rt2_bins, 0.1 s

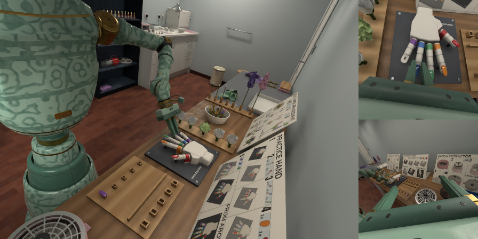R 370 -356 362, 69 70 -20, 72 -70 5, 110. L 432 343 64, 59 -2 -80, -5 -100 -1, 13. Base. Camera 802 -255 572, -44 73 -53, 78 60 18

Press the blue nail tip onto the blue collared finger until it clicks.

0 128 128 128 128 128 128 0 128 128 126 128 128 128 255 128 128 128
